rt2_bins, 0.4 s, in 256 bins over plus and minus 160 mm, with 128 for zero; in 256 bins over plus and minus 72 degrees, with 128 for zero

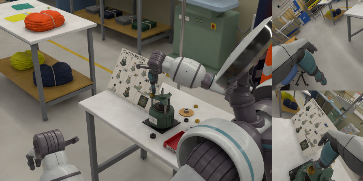R 886 -410 953, -1 0 -100, 67 -74 -1, 47, tips 16 12 152, 21 105 155, 9 54 93. L 635 435 1001, 0 0 -100, -100 0 0, 119, tips 21 13 152, 30 -130 154, 6 -130 154. Base. Camera -320 856 1924, 63 -59 -49, -69 -73 0

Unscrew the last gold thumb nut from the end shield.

0 119 148 128 128 128 128 156 131 128 129 128 128 128 128 128 128 128 128 128 128 128 128 0 128 128 128 128 128 128 128 128 128 128 128 128
